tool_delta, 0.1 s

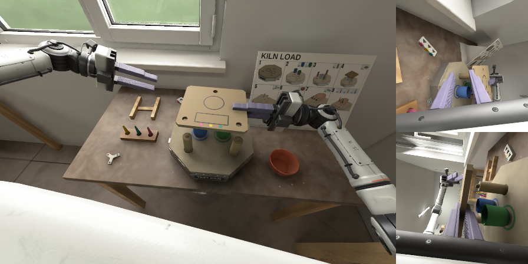R 121 334 344, -99 1 14, 1 100 -1, 11. L -165 317 458, 88 45 17, 46 -89 -3, 34. Base. Camera 524, 0 80 60, 100 0 0

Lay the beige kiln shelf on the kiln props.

R484513497502494499489 L492496486518502503500 B500500500
